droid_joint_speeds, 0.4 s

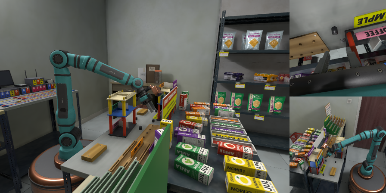R joints -59 -5 118 -24 36 40, 440 518 90, 48 32 -82, -56 83 0, 45. Base. Camera 1304 -169 458, -79 56 -24, 57 82 1

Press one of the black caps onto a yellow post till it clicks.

[0.00, 0.04, 0.07, -0.07, -0.09, 0.08, 0.59, 0.000, 0.000, 0.000]
